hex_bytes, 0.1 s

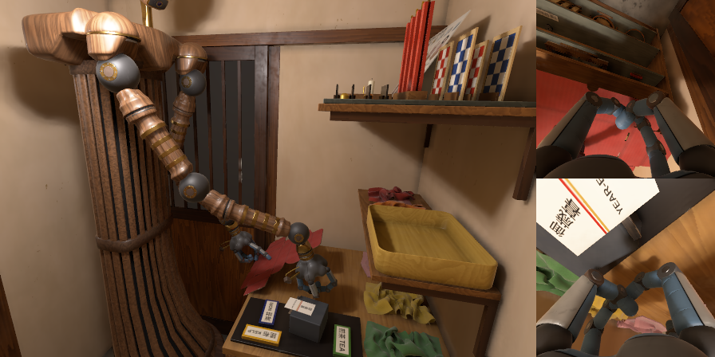R 222 735 968, 36 93 0, 25 -10 96, 109, tips 0 10 127, 9 2 143, 0 139 161, -9 0 143. L -70 841 1375, 49 87 -6, -68 42 60, 115, tips 0 -6 138, -1 -4 155, -1 -141 160, -27 -1 178. Base. Camera 1624, 0 26 96, 100 -2 0

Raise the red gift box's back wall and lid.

82488D85380080080057F80080080080080080080080080080080080080080080080080080054B800800800800800800800800800800800800800800800
